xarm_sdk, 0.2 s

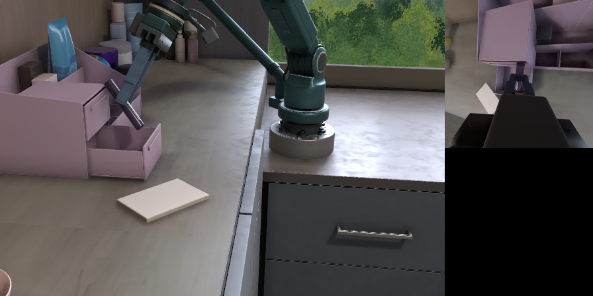R 465 36 105, 52 -6 -85, -66 -66 -35, 15. Camera 889 829 369, -58 -73 -37, -79 62 1
arm.set_servo_cartesian([464.8, 36.0, 105.1, -157.4, -22.4, -53.9])
arm.set_gripper_position(156)

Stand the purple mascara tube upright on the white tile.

arm.set_servo_cartesian([464.7, 47.7, 115.0, -157.6, -24.9, -52.6])
arm.set_gripper_position(141)
